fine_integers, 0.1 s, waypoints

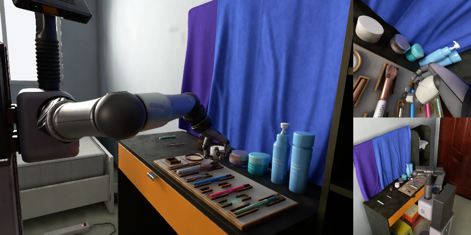R 483 -311 802, 0 -1 -100, 88 -47 0, 9, tips 14 24 90, 15 54 91, 5 37 62, -8 34 55. Base. Camera 6 -849 1061, 51 84 -18, 86 -51 3
48263,-31101,80183,26865,16159,-146,869,1441,2409,9041,1464,5415,9144,545,3660,6237,-829,3388,5531,0,0,0

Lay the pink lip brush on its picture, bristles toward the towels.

50648,-17379,80183,18312,25579,36,906,1434,2430,9038,1461,5413,9146,543,3668,6255,-829,3418,5557,-16,-30,-4
